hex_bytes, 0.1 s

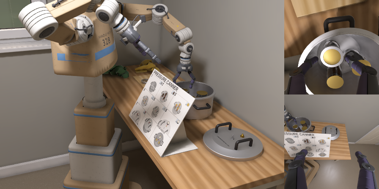R 35 335 1118, 65 74 17, 34 -8 -94, 126, tips 0 -74 146, 0 74 147. L 249 670 1639, 0 100 0, 98 0 19, 72, tips 0 45 146, 0 -44 146. Base. Camera 801, 1 40 91, 100 -1 0

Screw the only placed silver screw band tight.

8008008008008008000008008008008008008007F980A80280180163877F8007C280080083E7FF800800800
